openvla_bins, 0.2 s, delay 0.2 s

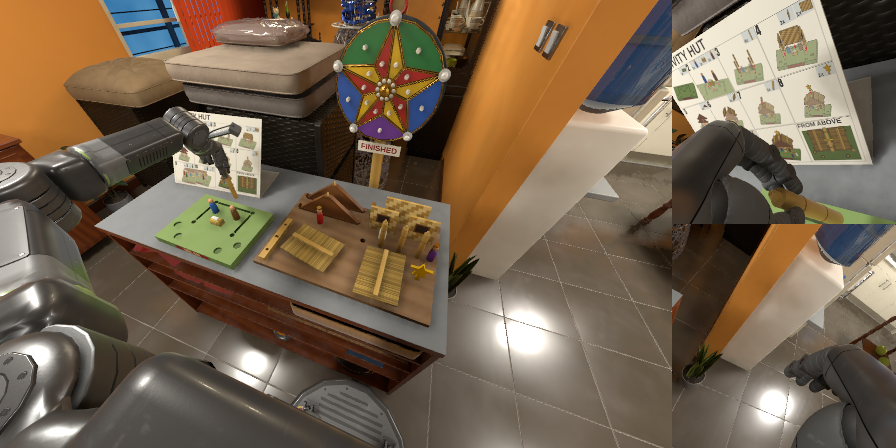R 505 -7 204, 1 68 73, 50 -64 59, 96, tips 15 -12 123, 21 106 124, 4 106 125, -13 107 122, -28 104 102. L -366 -170 735, 0 66 75, 31 71 -63, 7, tips 15 -33 124, 24 -56 125, 6 -56 125, -10 -42 56, -22 -41 51. Base. Head 20 46. Camera 607, 0 -68 -73

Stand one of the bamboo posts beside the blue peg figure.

128 128 128 128 128 128 255 128 128 128 128 128 128 128 128 128 128 128 128 128 128 128 99 125 140 127 124 126 0 128 128 128 128 128 128 128 128 128 128 128 128 128 128 128 128 128 128 128 128
